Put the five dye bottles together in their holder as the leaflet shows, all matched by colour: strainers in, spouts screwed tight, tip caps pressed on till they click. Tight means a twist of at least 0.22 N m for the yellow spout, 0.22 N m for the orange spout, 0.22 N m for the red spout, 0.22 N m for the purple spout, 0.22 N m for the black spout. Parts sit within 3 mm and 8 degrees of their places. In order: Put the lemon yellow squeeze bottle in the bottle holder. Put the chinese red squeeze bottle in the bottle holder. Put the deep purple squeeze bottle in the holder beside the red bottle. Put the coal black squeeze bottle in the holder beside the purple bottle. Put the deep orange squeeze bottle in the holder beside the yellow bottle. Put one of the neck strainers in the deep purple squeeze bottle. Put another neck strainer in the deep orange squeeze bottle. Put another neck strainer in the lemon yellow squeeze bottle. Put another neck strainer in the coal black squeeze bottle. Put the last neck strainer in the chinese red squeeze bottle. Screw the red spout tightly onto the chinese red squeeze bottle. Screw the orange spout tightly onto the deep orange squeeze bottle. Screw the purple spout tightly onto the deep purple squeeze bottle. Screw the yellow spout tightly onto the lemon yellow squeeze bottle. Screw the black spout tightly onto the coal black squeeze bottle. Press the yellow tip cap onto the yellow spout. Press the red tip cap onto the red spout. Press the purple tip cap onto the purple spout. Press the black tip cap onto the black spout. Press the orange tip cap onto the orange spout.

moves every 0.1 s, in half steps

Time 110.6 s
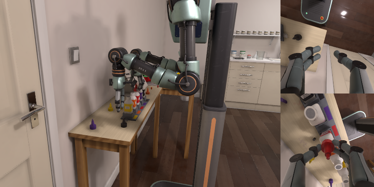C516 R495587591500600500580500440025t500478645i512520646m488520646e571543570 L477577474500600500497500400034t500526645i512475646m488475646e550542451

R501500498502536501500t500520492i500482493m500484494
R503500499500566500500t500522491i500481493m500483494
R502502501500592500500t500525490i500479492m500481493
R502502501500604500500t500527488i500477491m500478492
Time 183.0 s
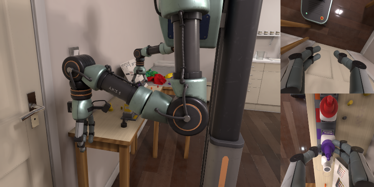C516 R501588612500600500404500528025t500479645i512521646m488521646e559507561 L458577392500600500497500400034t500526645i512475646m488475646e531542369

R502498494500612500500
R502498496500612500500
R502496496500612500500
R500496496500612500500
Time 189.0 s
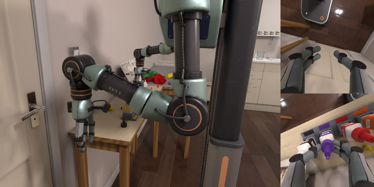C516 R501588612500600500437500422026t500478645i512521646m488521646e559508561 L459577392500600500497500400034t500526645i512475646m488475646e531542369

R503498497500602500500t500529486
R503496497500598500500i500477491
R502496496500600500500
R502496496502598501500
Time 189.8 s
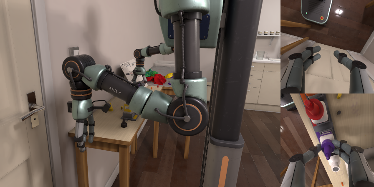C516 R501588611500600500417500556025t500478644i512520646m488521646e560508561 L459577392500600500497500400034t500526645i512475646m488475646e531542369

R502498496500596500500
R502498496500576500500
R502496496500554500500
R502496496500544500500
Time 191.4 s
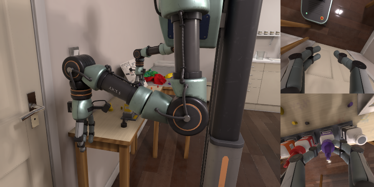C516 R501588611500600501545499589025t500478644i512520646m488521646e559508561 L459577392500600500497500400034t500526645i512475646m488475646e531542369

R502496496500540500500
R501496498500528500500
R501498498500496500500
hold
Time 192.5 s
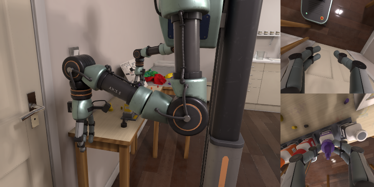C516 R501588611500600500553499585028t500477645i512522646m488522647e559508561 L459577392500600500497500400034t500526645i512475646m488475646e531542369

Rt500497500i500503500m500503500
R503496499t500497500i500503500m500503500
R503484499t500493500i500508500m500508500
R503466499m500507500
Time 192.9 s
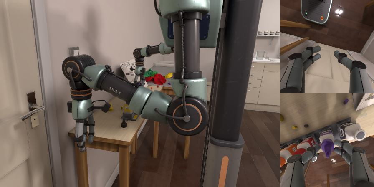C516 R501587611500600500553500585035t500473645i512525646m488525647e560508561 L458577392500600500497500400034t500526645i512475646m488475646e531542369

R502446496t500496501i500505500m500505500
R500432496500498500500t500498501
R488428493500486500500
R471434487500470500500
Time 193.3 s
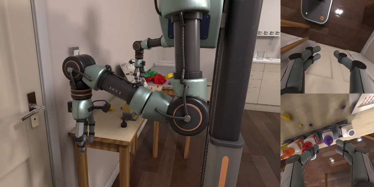C516 R499573610500600501547499589044t500469646i512530646m488530647e564499566 L459577392500600500497500400034t500526645i512475646m488475646e531542369

R446454475500448500500
R429476463500432500500
R423500452498416499500
R424516448500406500500
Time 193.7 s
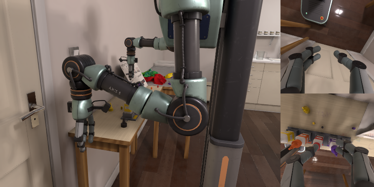C516 R484570602500600500494500600045t500469646i512530646m488530647e554506562 L458577392500600500497500400034t500526645i512475646m488475646e531542369

R433528447500404500500
R440532448500404500500
R438536447500402500500
R440536448502404501500
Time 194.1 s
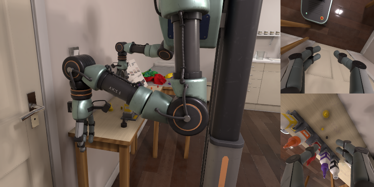C516 R470578592500600500429500571045t500469646i512530646m488530647e541517553 L459577392500600500497500400034t500526645i512475646m488475646e531542369

R435540444502404501500
R437540445500412500500
R443538450500428500500
R456530461502450501500
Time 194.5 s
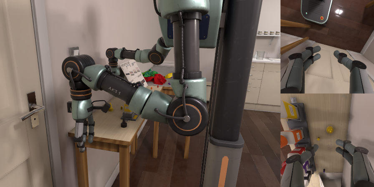C516 R456587581500600500402500520045t500469646i512530646m488530647e527522543 L458577392500600500497500400034t500526645i512475646m488475646e531542369

R469520471502468501500
R484510482500484500500
R495504491500494500500
hold
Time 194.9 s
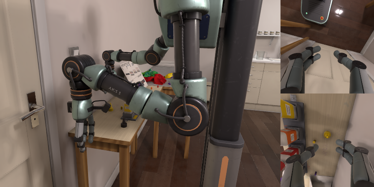C516 R453589578500600500400500508045t500469646i512530646m488530647e522523539 L459577392500600500497500400034t500526645i512475646m488475646e531542369

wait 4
R502498501
hold
hold
R503496499
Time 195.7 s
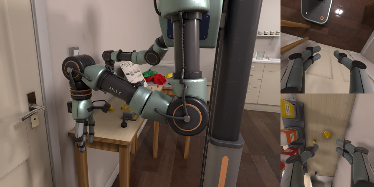C516 R453589578500600500400500509045t500469646i512530646m488530647e522523539 L458577392500600500497500400034t500526645i512475646m488475646e531542369

hold
hold
R501508498e498510499 L503510499e497510501
R501526498e498528499 L501526498e497528501
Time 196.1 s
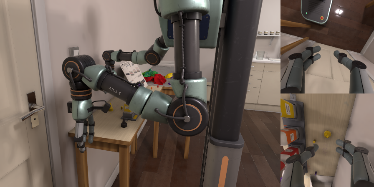C516 R453590578500600500400500509045t500469646i512530646m488530647e522524539 L459578392500600500497500400034t500526645i512475646m488475646e531542369

R502540496e498542499 L501540498e497542501
R501544498e500544500 L501544498e499544502
R503540499e500542500 L503542499e499542502
R503526499e500534500 L503528499e497534501
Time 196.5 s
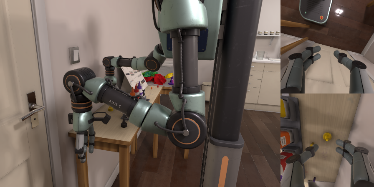C516 R453599578500600500400500509045t500469646i512530646m488530647e522533539 L458588392501600500497500400034t500526645i512475646m488475646e531551369

L503512499
hold
R501498498
hold
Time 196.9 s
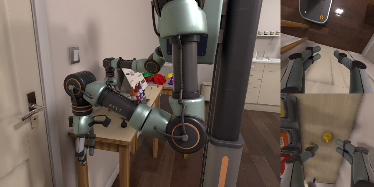C516 R453601578500600500400500509045t500469646i512530646m488530647e522535539 L459589392500600500497500400034t500526645i512475646m488475646e531554369

hold
R502510496500498500500 L501500498
R502524494
R502540494
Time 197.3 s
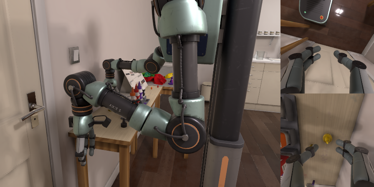C516 R453604578500600500400500508045t500469646i512530646m488530647e522535538 L458589392500600500497500400034t500526645i512475646m488475646e531554369

R500550496502498501500
R500552496
R501546498
R503534499
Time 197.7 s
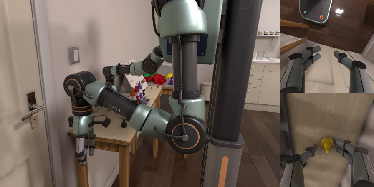C516 R453615577500600500400500507045t500469646i512530646m488530647e518535536 L458589392500600500497500400034t500526645i512475646m488475646e531554369

R503520499
R501506498
hold
hold
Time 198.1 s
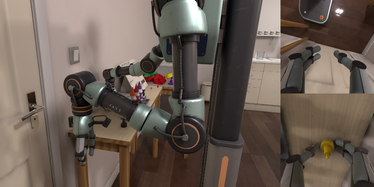C516 R453618577500600501400500507045t500469646i512530646m488530647e516534536 L458589392500600500497500400034t500526645i512475646m488475646e531554369

hold
R503498499t500506500i500495500m500495500
R502500501
Rm500495500
Rt500506500i500495500m500495500
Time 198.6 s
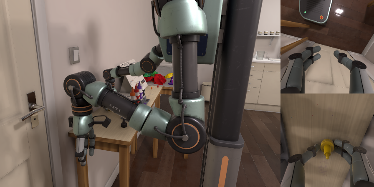C516 R453618577500600501400500507035t500474646i512526646m488526647e516534536 L458589392500600500497500400034t500526645i512475646m488475646e531554369

Rt500506500i500495500m500495500
Ri500495500m500495500
Rt500501500i500500501m500495500
Rt500507498i500495499m500495499
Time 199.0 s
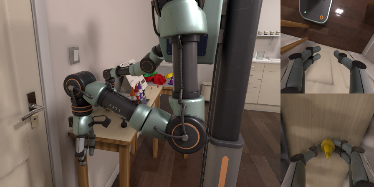C516 R453618577500600501400500507029t500477646i512524647m488522647e516534536 L458589392500600500497500400034t500526645i512475646m488475646e531554369

Rt500519492i500486495m500487495
R503496499t500529486i500478491m500479492
R503482497500498500500t500531484i500476490m500477490
R503462497500490500500t500530485m500476491
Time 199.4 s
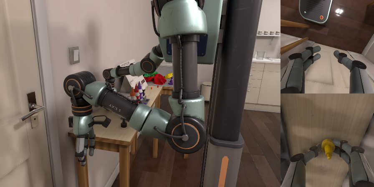C516 R453617577500600501400500506025t500480645i512522646m488521646e517535536 L458589392501600500497500400034t500526645i512475646m488475646e531554369

R507434494500462500500
R511414489500430500500t500529486
R518412484500412500500
R523420477498404499500
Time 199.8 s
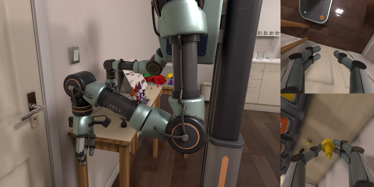C516 R455601575499600501407500462025t500480645i512522646m488521646e526537538 L458589392500600500497500400034t500526645i512475646m488475646e531554369

R527430472498400499500
R531438468498400499500
R535444463501400498500
R541452461501400498500
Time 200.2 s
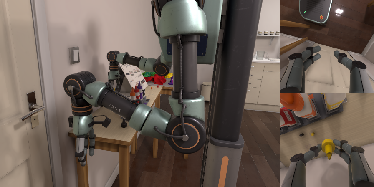C516 R461587569499600501458500409025t500480645i512522646m488521646e536538541 L458589392501600500497500400034t500526645i512475646m488475646e531554369

R545460456498400499500
R550468454498402499500
R559478449501400498500
R563490449501404498500
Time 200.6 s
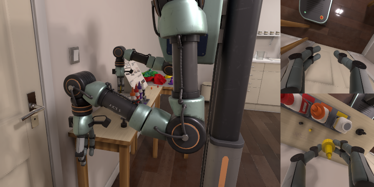C516 R472581559499600501531501405025t500480645i512522646m488521646e549538544 L458589392501600500497500400034t500526645i512475646m488475646e531554369

R563500451498418499500
R555506458498436499500
R537506470498460499500
R521504481498480499500
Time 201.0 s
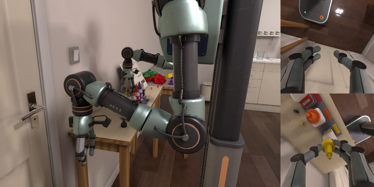C516 R483582551500600501570501429025t500480645i512522646m488521647e562536546 L459589392500600500497500400034t500526645i512475646m488475646e531554369

R510502491498492499500
R506500496500496500500
hold
hold
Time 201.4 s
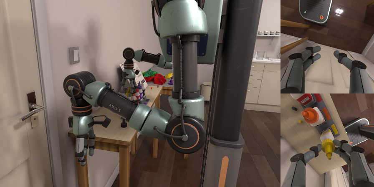C516 R485582549500600500575500434025t500480645i512522646m488521647e564535546 L458589392500600500497500400034t500526645i512475646m488475646e531554369

hold
R501500498
R498504499
R498506499
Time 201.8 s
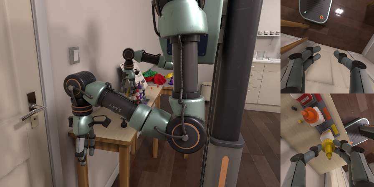C516 R484583549500600500575500434025t500480645i512522646m488521647e563536546 L458589392500600500497500400034t500526645i512475646m488475646e531554369

R499506497
R501506498500502500500
R503508499
R503508499500500500500
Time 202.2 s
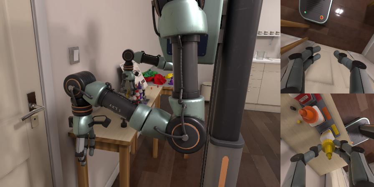C516 R484585549500600500574500433025t500480645i512522646m488521646e563537544 L458589392500600500497500400034t500526645i512475646m488475646e531554369

R503508499
R501508498
R501512498
R502496501
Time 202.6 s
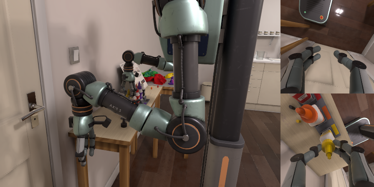C516 R484587549500600500575500433025t500480645i512522646m488521646e563538543 L459589392500600500497500400034t500526645i512475646m488475646e531554369

R502494501
Rt500528487m500476490
hold
hold
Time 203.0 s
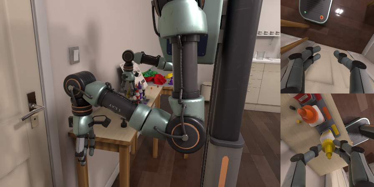C516 R484586549500600500575500433025t500480645i512522646m488521646e563537544 L458589392500600500497500400034t500526645i512475646m488475646e531554369

hold
R501498498500502500500
R502498496500504500500
R502500496500510500500
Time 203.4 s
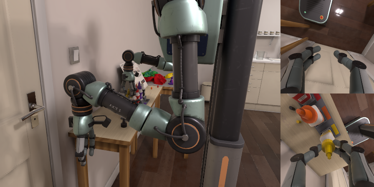C516 R484586549500600500573500432025t500480645i512522646m488521646e563537544 L458589392500600500497500400034t500526645i512475646m488475646e531554369

R503502499500520500500
R503502499500530500500
R503500499500542500500
R503500499500554500500
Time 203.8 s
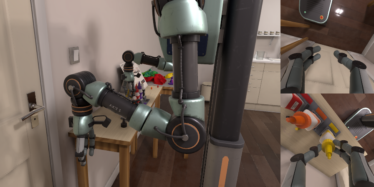C516 R484586549500600500553500415025t500480645i512522646m488521646e563538544 L458589392500600500497500400034t500526645i512475646m488475646e531554369

R503500499500562500500
R503500499500566500500
R503500499502568501500
R503502499502572501500
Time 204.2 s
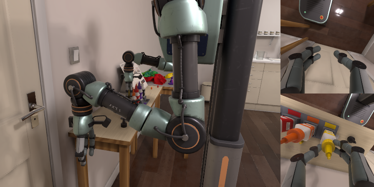C516 R485587549500600500512500401025t500480645i512522646m488521646e563538543 L458589392500600500497500400034t500526645i512475646m488475646e531554369

R503502499500576500500
R504502500500578500500
R503500499500578500500
R503500499500578500500
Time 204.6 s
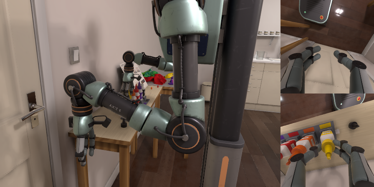C516 R485587549500600500449500414025t500480645i512522646m488521646e564537544 L458589392500600500497500400034t500526645i512475646m488475646e531554369

R503500499500580500500
R503500497500578500500
R503500497500580500500
R503500497500580500500
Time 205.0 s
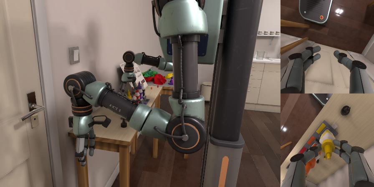C516 R485587549500600500410500456025t500480645i512522646m488521646e564537544 L458589392500600500497500400034t500526645i512475646m488475646e531554369

R503500497500580500500
R503500497500580500500
R503500497500578500500
R503498497500578500500
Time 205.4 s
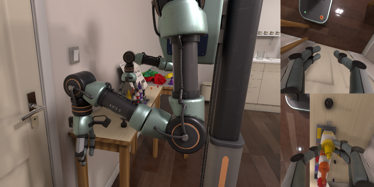C516 R485587549500600500401500514025t500480645i512522646m488521646e564537544 L458589392500600500497500400034t500526645i512475646m488475646e531554369

R502498496500578500500
R502500496500578500500
R502500496500578500500
R502498496500578500500
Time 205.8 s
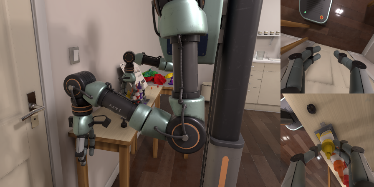C516 R485587548500600500425500566025t500480645i512522646m488521646e564537543 L458589392500600500497500400034t500526645i512475646m488475646e531554369

R502500496500580500500
R500500496500580500500
R500498496500578500500
R499498497500580500500
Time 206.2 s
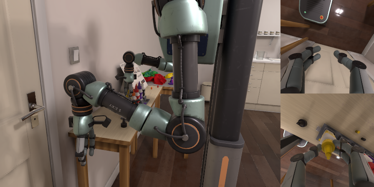C516 R485587548500600500475500597025t500480645i512522646m488521646e564538543 L458589392500600500497500400034t500526645i512475646m488475646e531554369

R499498497500580500500
R499500497500578500500
R499500497500578500500
R501500498499580502500
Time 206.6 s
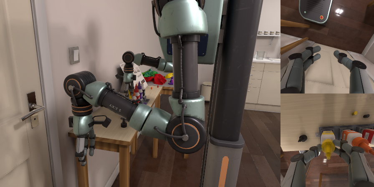C516 R485587548500600501533499594025t500480645i512522646m488521646e563539542 L458589392500600500497500400034t500526645i512475646m488475646e531554369

R501498498499580502500
R500498500500578500500
R498500499500578500500
R498500499500580500500
